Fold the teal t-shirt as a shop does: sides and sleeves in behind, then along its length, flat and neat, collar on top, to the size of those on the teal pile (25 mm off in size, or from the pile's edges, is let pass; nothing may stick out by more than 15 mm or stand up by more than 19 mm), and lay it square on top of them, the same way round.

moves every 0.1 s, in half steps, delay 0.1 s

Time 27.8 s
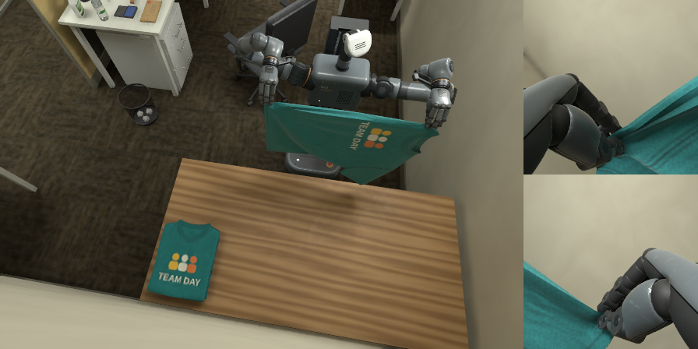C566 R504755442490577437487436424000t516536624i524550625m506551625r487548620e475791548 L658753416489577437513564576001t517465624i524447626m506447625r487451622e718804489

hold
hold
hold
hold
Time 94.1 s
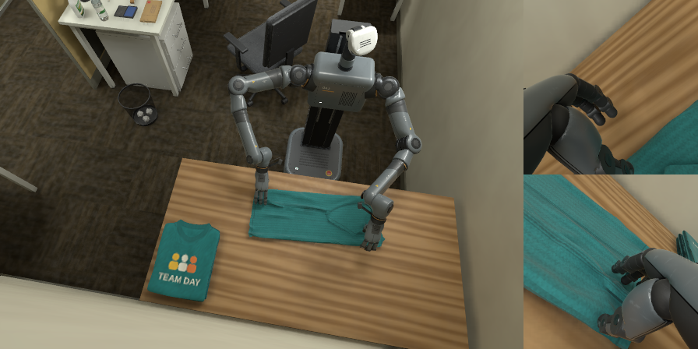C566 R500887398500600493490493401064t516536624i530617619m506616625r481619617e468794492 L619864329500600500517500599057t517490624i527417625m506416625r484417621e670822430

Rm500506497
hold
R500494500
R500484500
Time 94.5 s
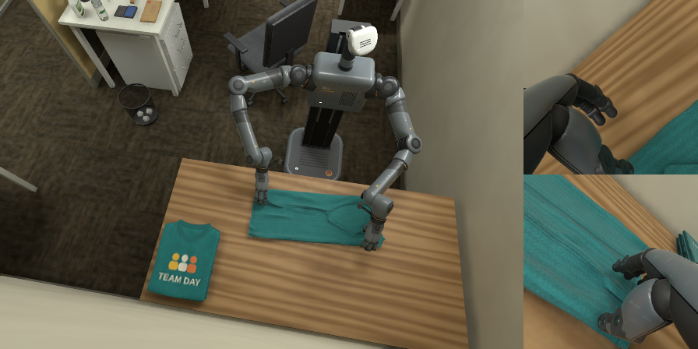C566 R500887398500600493490493401068t516537624i530618618m506624621r481620616e468794492 L619864329500600500517500599057t517490624i527417625m506416625r484417621e670822430

R501468498
R501454498
R499444497501500503500
R497442497502500501500
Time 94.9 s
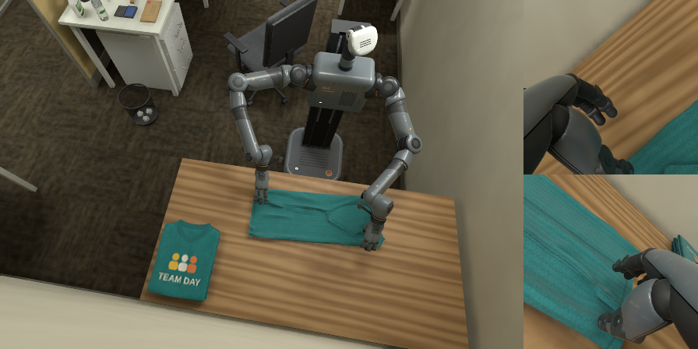C566 R500879397499600493490493401068t516537624i530618618m506624621r481620616e468791494 L619864329500600500517500599057t517490624i527417625m506416625r484417621e670822430

R489442494
R484444492503500499500
R478444490504500499500
R472444490506500500500
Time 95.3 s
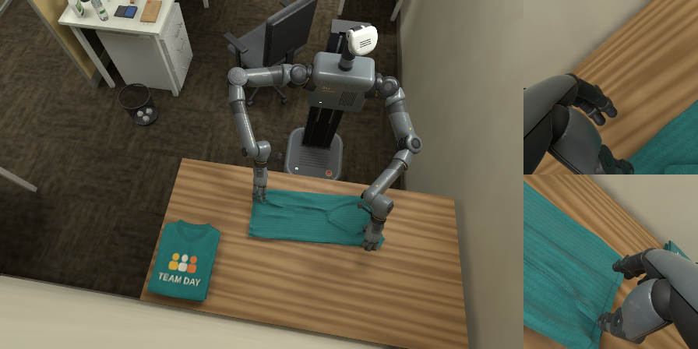C566 R498867396499600495490495401068t516537624i530618618m506624621r481620616e468786497 L619864329500600500517500599057t517490624i527417625m506416625r484417621e670822430

R470448489506500500500
R470454489505500498500
R475466491504500499500
R483478494
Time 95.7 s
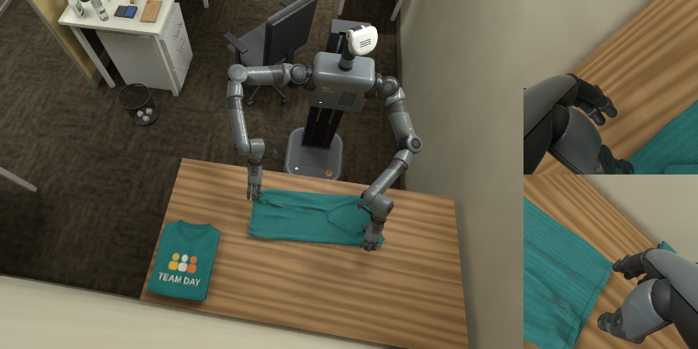C566 R491856394500600499490499400068t516537624i530618618m506624621r481620616e468783499 L619864329500600500517500599057t517490624i527417625m506416625r484417621e670822430

R492492497
hold
hold
R499500502501500498500 B501500500
B508500500
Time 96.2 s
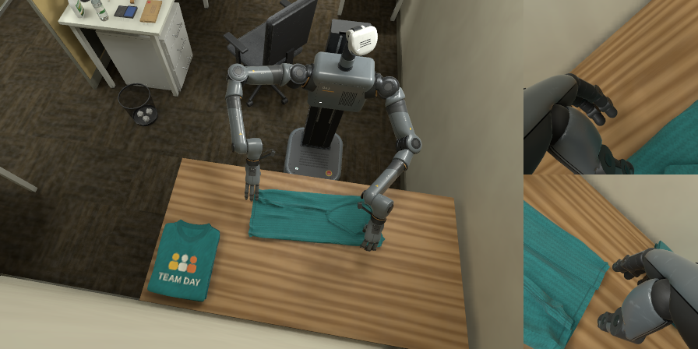C566 R489854393499600500490500400068t516537624i530618618m506624621r481620616e468783499 L619864329500600500517500599057t517490624i527417625m506416625r484417621e670822430

R500500500 B521500500
B535500500
R500508489502500501500 B546500500
B553500500
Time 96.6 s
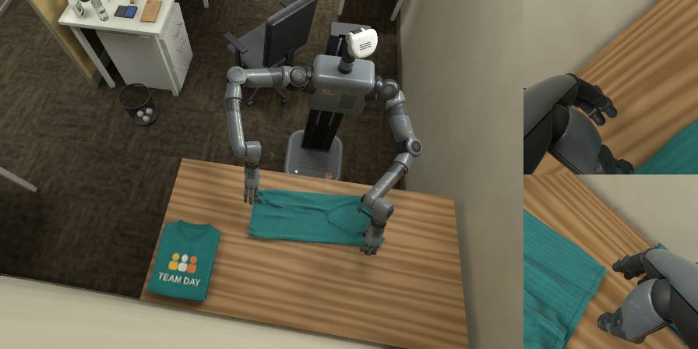C566 R488854386500600499490499400068t516537624i530618618m506624621r481620616e466783492 L618863322500600499517501599057t517490624i527417625m506416625r484417621e669822422

B553500500
R499498502 B546500500
B536500500
B522500500
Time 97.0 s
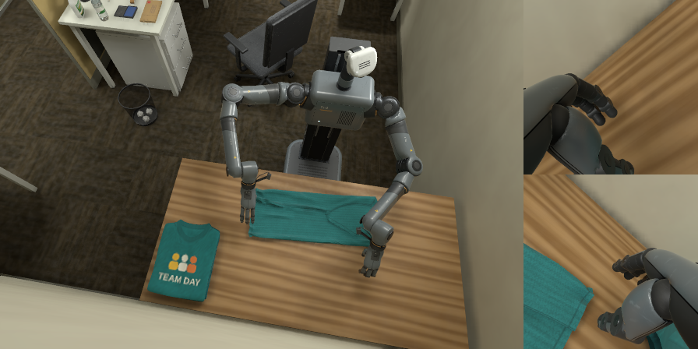C566 R485855363500600501490501400068t516537624i530618618m506624621r481620616e463783469 L614864299500600500517500599057t517490624i527417625m506416625r484417621e666822401

hold
hold
hold
hold
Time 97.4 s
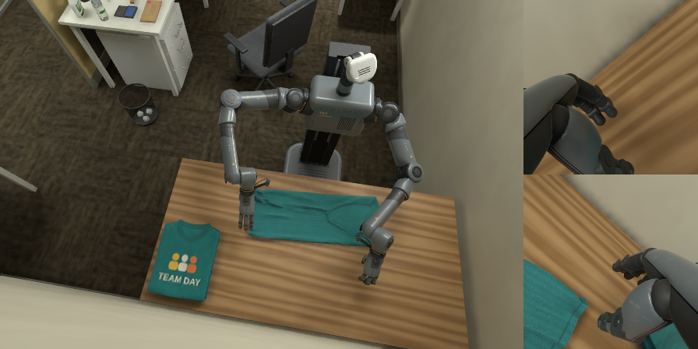C566 R484855358500600500490500400068t516537624i530618618m506624621r481620616e462783464 L613864294500600500517500599057t517490624i527417625m506416625r484417621e665822395

hold
hold
hold
hold
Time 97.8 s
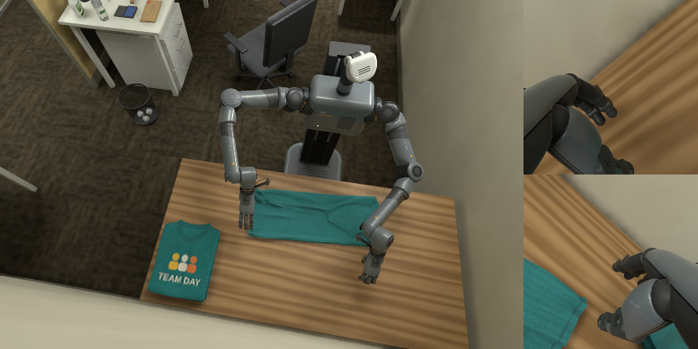C566 R484855358500600500490500400068t516537624i530618618m506624621r481620616e462783464 L613864294500600500517500599057t517490624i527417625m506416625r484417621e665822395

hold
R507500498499500497500
R519498494499502491500
R532494492497504484500
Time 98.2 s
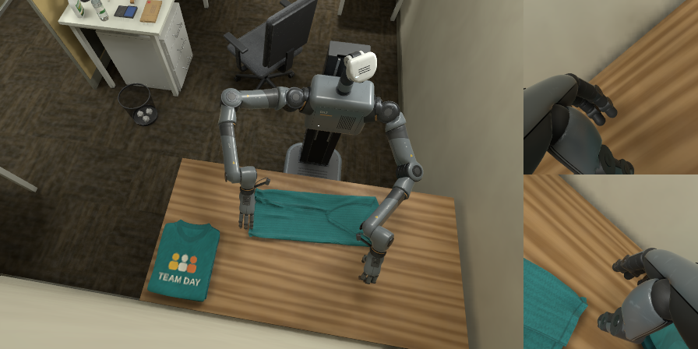C566 R484855358500600500490500400068t516537624i530618618m506624621r481620616e462783464 L613864294500600500517500599057t517490624i527417625m506416625r484417621e665822395

R546492489496504475500
R560488485495506466500
R572482481495510460500
R581474480495512454500
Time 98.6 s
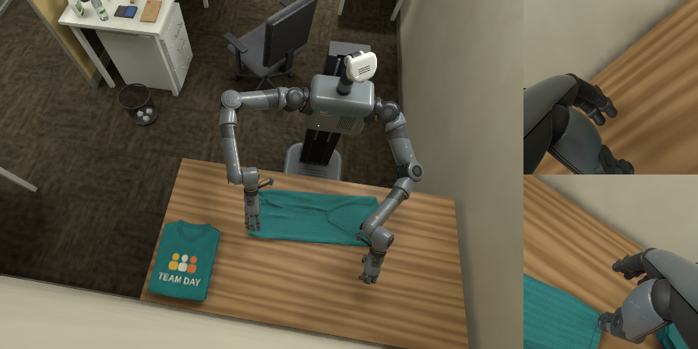C566 R495853355518598497487499401068t516537624i530618618m506624621r481620616e462784463 L613864294500600500517500599057t517490624i527417625m506416625r484417621e665822395

R589466476496514446500
R592456473496518439500e502514484
R590448473500522434500e502512484
R587438469503524427500e505514479
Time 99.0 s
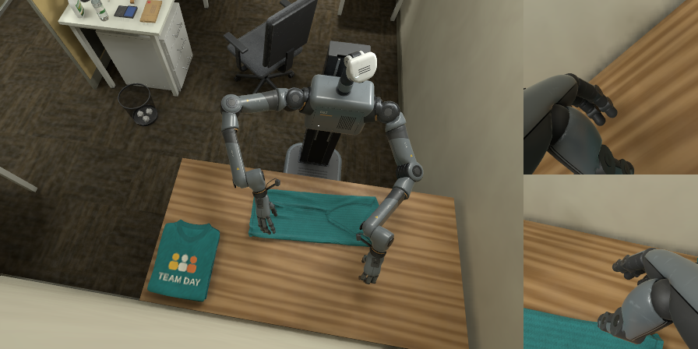C566 R515845350554584491476504403068t516537624i530618618m506624621r481620616e462787459 L613864294500600500517500599057t517490624i527417625m506416625r484417621e665822395

R578434466506528422500e505518479
R565430461510532417500e502528482
R547430457514536414500e505528480
R531436456521538410500e505528480
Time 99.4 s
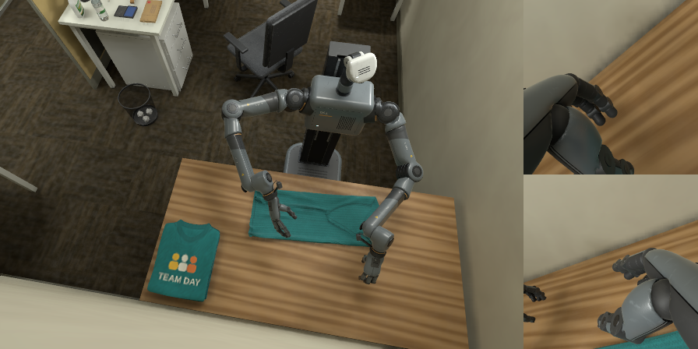C566 R533829342588543479465527410068t516537624i530618618m506624621r481620616e463791455 L613864294500600500517500599057t517490624i527417625m506416625r484417621e665822395

R515446452526540407500e505532480
R499462449533544408500
R486484449539546408500
R481502453545544410500
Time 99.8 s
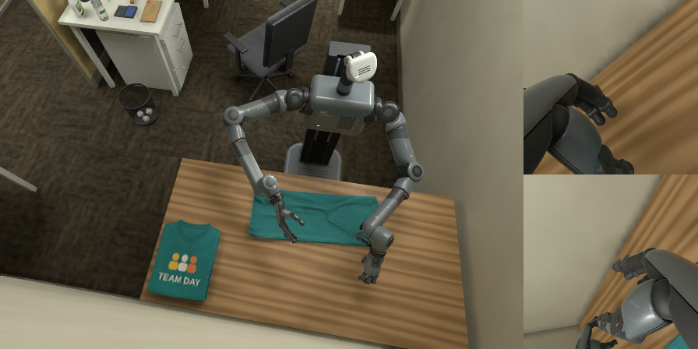C566 R537816331587487453472566430068t516537624i530618618m506624621r481620616e465797450 L613864294500600500517500599057t517490624i527417625m506416625r484417621e665823395

R483524458548542413500e512532479
R495542466553540417500e516534474
R510558478556536424500e516526474
R517570489561534428500e515518476
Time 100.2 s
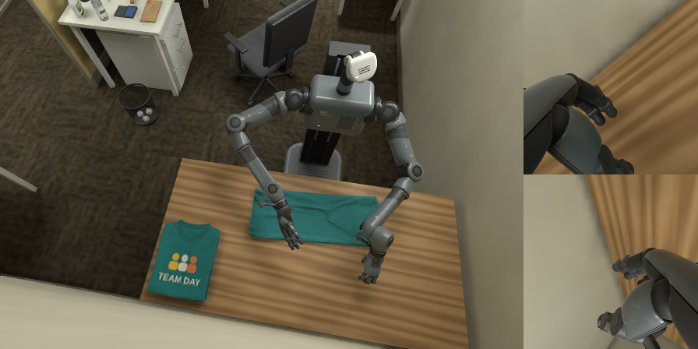C566 R533818320549465421509593464068t516537624i530618618m506624621r481620616e467805445 L613864294500600500517500599057t517490624i527417625m506416625r484417621e665822395

R511574493565538432500e518518473
R494576498568544433500e517518476
R471574503570552434500e513512481
R455568507572560434500e508506488
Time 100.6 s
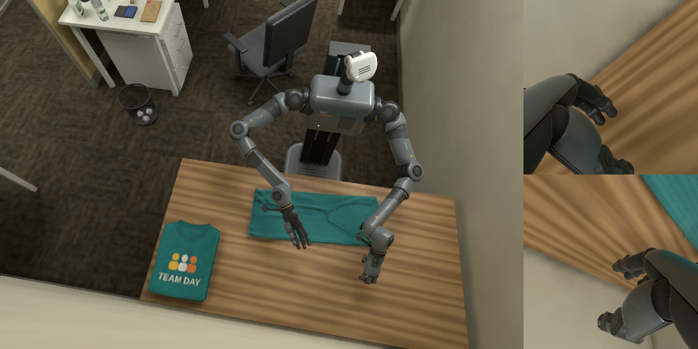C566 R533835317510493401553585499068t516537624i530618618m506624621r481620616e471809440 L613864294500600500517500599057t517490624i527417625m506416625r484417621e665822395

R453562519572564434500e508506488
R463556532571562438500e508506490
R477546541569558444500e507506492
R490534547565552447500e507506492
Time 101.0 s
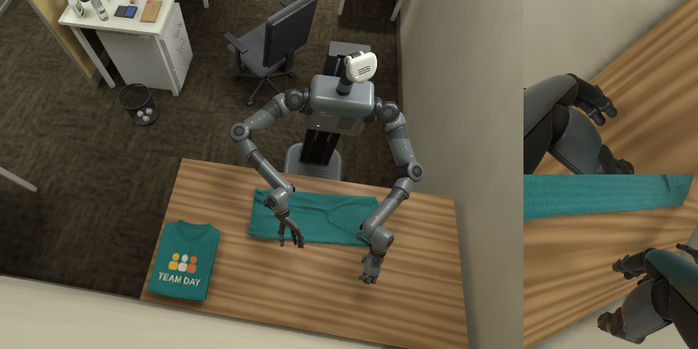C566 R522851322476549416588548503068t516537624i530618618m506624621r481620616e473811438 L613864294500600500517500599057t517490624i527417625m506416625r484417621e665823395

R504524550562546452500
R514514551555538458500
R519506549551532463500
R520500545547526468500
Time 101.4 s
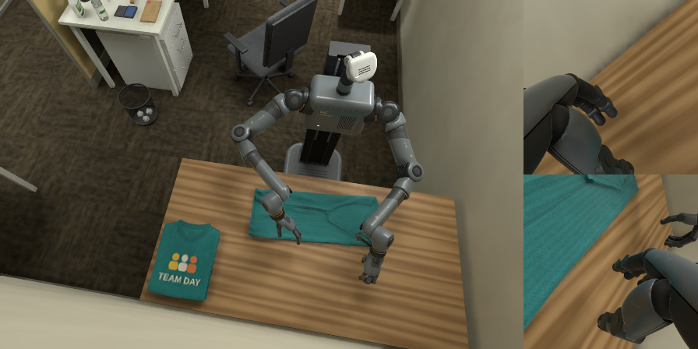C566 R522859334478588458597516484068t516537624i530618618m506624621r481620616e474812436 L613864294500600500517500599057t517490624i527417625m506416625r484417621e665822395

R520494539540520472500
R518490532533516478500
R516490527528512482500e506510496
R512492519519508488500
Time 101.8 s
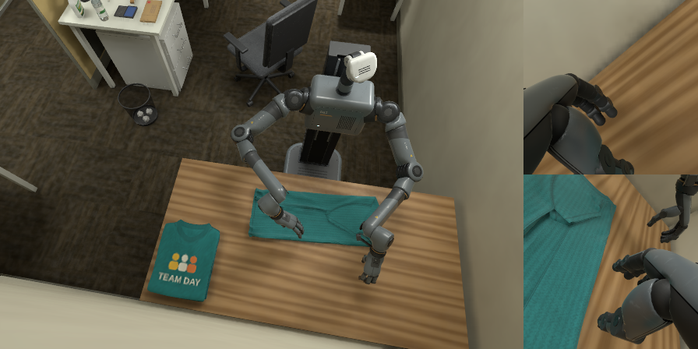C566 R527858344494599489596503471068t516537624i530618618m506624621r481620616e474812436 L613864294500600500517500599057t517490624i527417625m506416625r484417621e665822395

R506496513513506494500
hold
R502498501501500498500
R500500500
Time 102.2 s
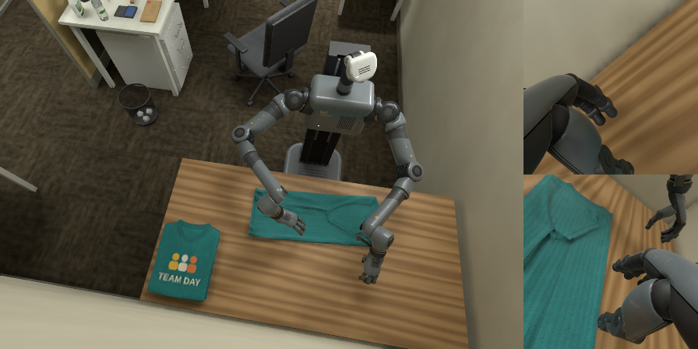C566 R528857347499600500594500466068t516537624i530618618m506624621r481620616e475813435 L613864294500600500517500599057t517490624i527417625m506416625r484417621e665822395

R500500500500500500500
R500500500t500497500i500497501m500494502r500495502
Rt501471500i497470507m500466503r503470505 L501500504
R500502500m500467503r503468505 L500500513
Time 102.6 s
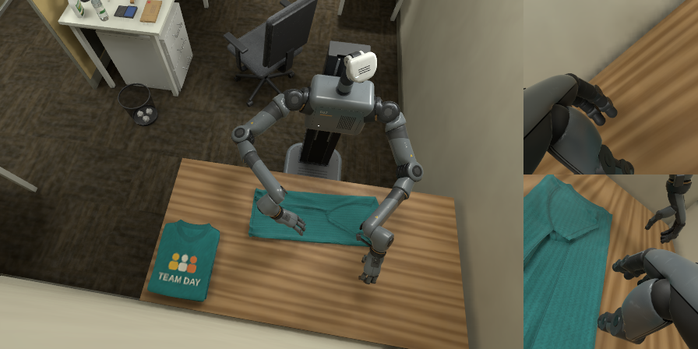C566 R529857347500600500594500466068t516536624i530617618m506622622r481619616e475813435 L613864294500600500517500599057t517490624i527417625m506416625r484417621e665822395

R499504502m500475500 L500498525500498500500
R499504502i499493500r501492500 L501496540500496500500
R500506500r500497500 L501496558500494500500
R502508501 L500494572500492500500
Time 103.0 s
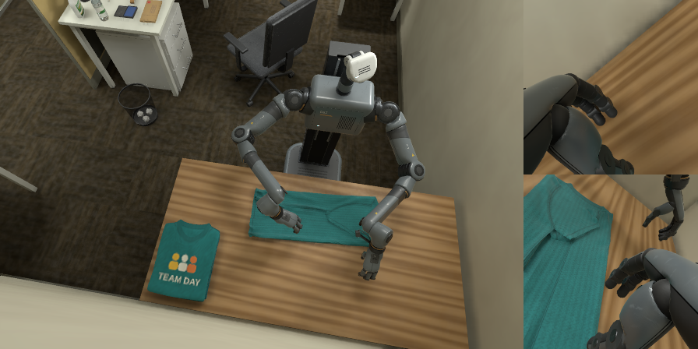C566 R528858347500600500594500466063t517509624i527588625m506588624r484588621e475813436 L613864299500600499515501599057t517490624i527417625m506416625r484417621e669824398

R502510501 L499494580502492501500
R500510500 L498496584502492501500
R498510499 L499496587502492501500
R499510502 L500494585502492501500e540504531
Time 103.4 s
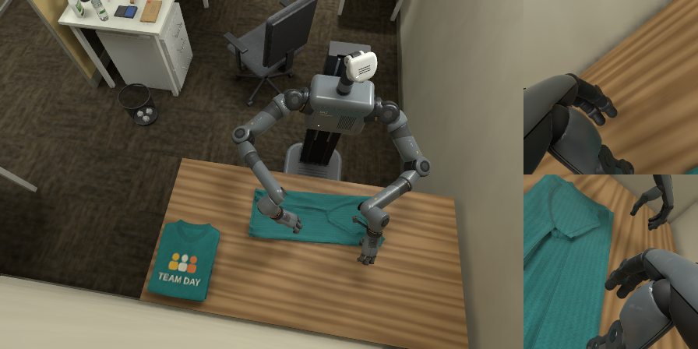C566 R529860347500600500594500467063t517507624i527587625m506587624r484586621e475814435 L613863316500600499510501600057t517490624i527417625m506416625r484417621e679828405

R499512502 L500494585503492499500e533500527
R500512500 L498496584503492499500e530504530
R500510500 L497496586502492501500e527506531
R500510500 L500494585502492501500e526506528
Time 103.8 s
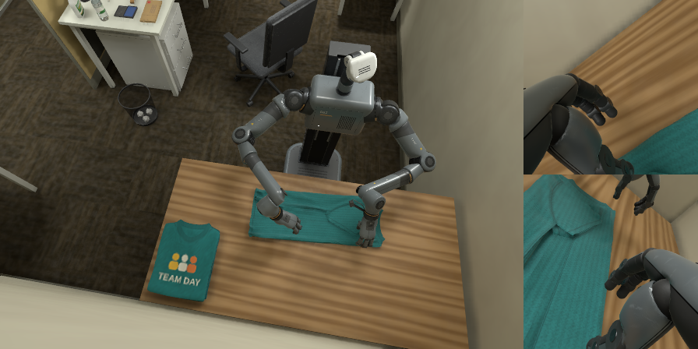C566 R529862347500600500594500467063t517507624i527587625m506587624r484586621e475815436 L612861334500600499503501600057t517490624i527417625m506416625r484417621e686829412

R500510500 L499494587502492501500e522506527
R500510500 L498494584501492498500
R499510502 L498494584501492498500
R499510502 L498496582503492499500
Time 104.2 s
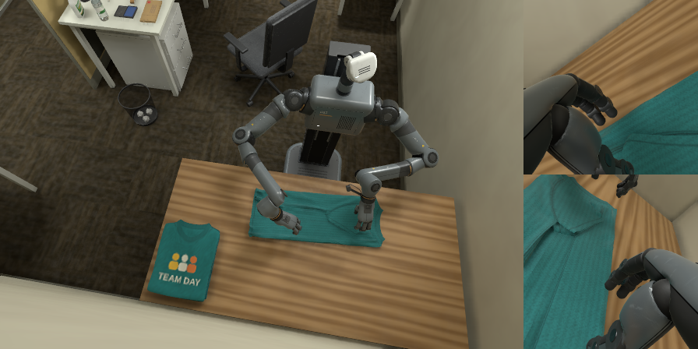C566 R529864347500600500594500467063t517507624i527587625m506587624r484586621e476816436 L612860353500600499497501600057t517490624i527417625m506416625r484417621e692830418

R500508500 L499496574502492501500
R501508498 L500496561502494501500
L497498544e491530518
R500504500 L497500527501498498500e472562526
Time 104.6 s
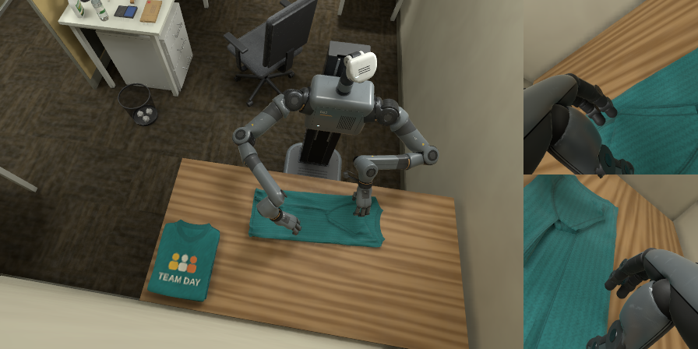C566 R529866347500600500594500467063t517507624i527587625m506587624r484586621e476817436 L612859369499600499492501600057t517490624i527417625m506416625r484417621e694832423

L500500513e470558525
Le485528514
hold
hold
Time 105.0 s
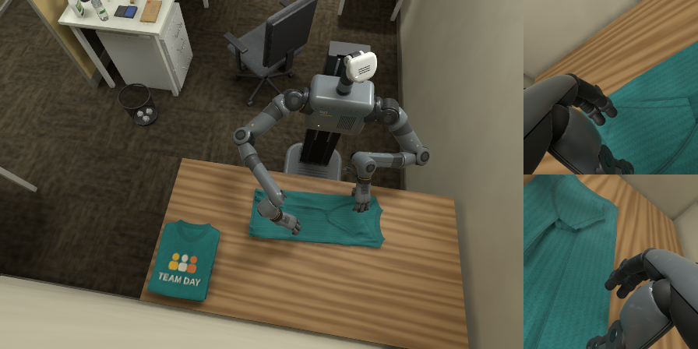C566 R528867347500600500594500466063t517507624i527587625m506587624r484586621e476817436 L611859372500600499491501600057t517490624i527417625m506416625r484417621e689842428

R500506500 L497508501502498501500
R500512500 L495516502
R500522500 L490530503500496500500
R500532500 L486540504500496500500
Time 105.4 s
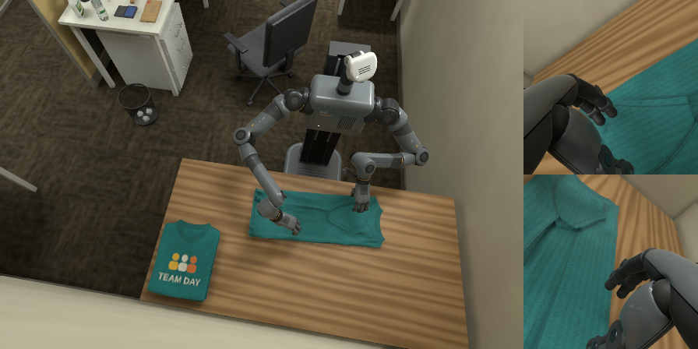C566 R529868347500600500594500467063t517507624i527587625m506587624r484586621e476818436 L611861373500600500490500600057t517490624i527417625m506416625r484417621e689843428

R499538502 L483548505500496500500
R500540500 L482550504500494500500
R500540500 L481550506500494500500
R500538500 L481548506500496500500
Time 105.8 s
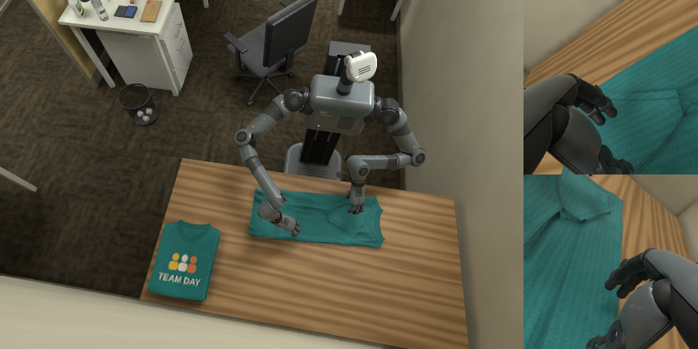C566 R529876347500600500594500467063t517507624i527587625m506587624r484586621e477821436 L608871373500600500486500599057t517490624i527417625m506416625r484417621e686846429

R500538500 L483548505500496500500e489512502
R500536500 L485544505500496500500e489510502
R502526501 L489532502500496500500e490510503
R500516500 L493520502e495508502
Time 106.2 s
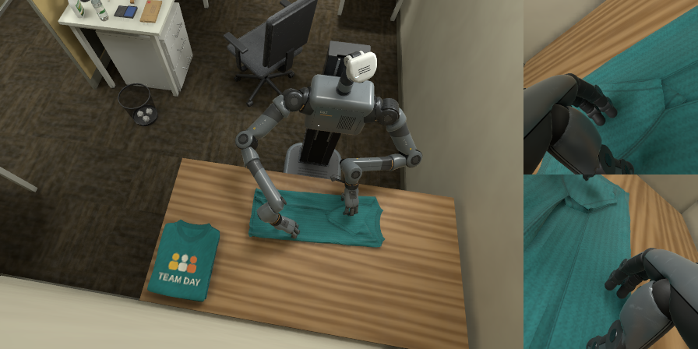C566 R529884347500600500594500467063t517507624i527587625m506587624r484586621e479824436 L604881374500600500483500599057t517490624i527417625m506416625r484417621e683849430

L496510501501498503500e497504501
hold
L500500500500500500500
hold
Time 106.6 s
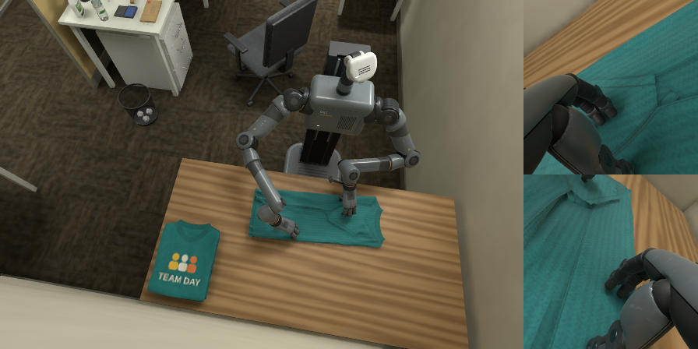C566 R529886347500600500594500467063t517507624i527587625m506587624r484586621e479825436 L603884374500600501481499598057t517490624i527417625m506416625r484417621e682851430

R500500500
R500502500 L502500501
L502502501
R499504502 L500504500
hold
R500504500 L500502500
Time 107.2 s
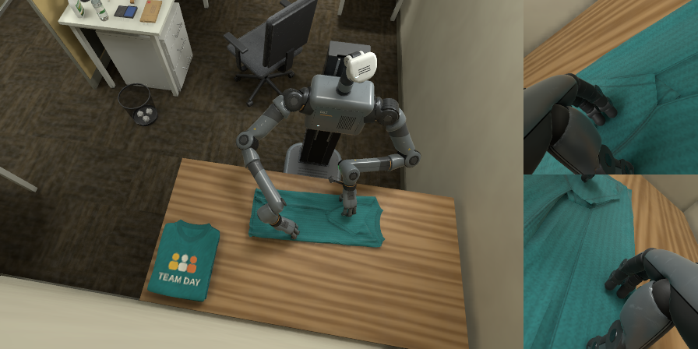C566 R529887347500600500594500467063t517507624i527587625m506587624r484586621e479825436 L603885374500600501482499598057t517490624i527417625m506416625r484417621e682850430

L500502500
R500504500 L500504500
L500504500
R500504500 L500504500
